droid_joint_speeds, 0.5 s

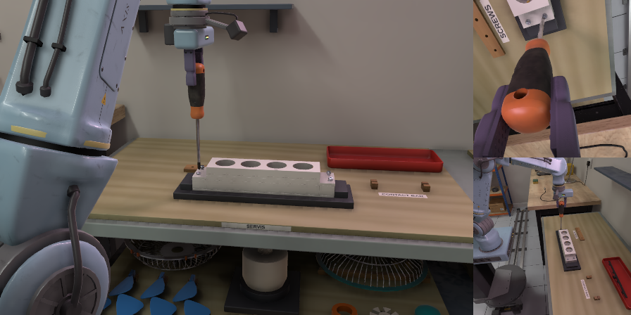R joints 25 22 31 90 -36 84 -103, 553 -27 244, 0 0 -100, -100 8 0, 31. Torso joints 430. Base. Camera -241 -236 367, 94 15 -32, 16 -99 -1

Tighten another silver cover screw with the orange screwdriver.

[0.16, 0.15, 0.26, -0.18, -0.23, 0.16, -1.58, 1.00, 0.000, 0.000, 0.000, 0.000]
